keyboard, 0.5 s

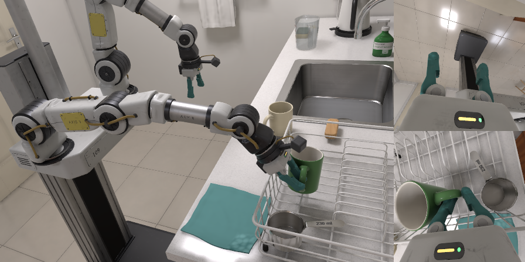R 150 558 575, 57 78 -26, -42 0 -91, 9. L -88 536 1075, 0 100 0, -41 0 -91, 72. Camera 690, -9 55 83, 99 15 0

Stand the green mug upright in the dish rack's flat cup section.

R> f33 s3 x9
